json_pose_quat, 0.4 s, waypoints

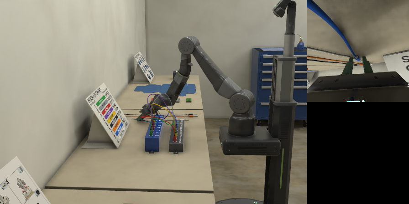R 657 -226 818, 63 -44 -64, 57 82 0, 28. Base. Camera 381 1944 1487, 8 -96 -25, -100 -8 -2
{"arm": {"position": [0.657, -0.226, 0.818], "rotation": [0.406, 0.272, 0.863, -0.129], "gripper": 0.028}, "base": [0.000, 0.000, 0.000]}

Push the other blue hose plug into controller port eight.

{"arm": {"position": [0.656, -0.226, 0.815], "rotation": [0.404, 0.274, 0.864, -0.125], "gripper": 0.000}}
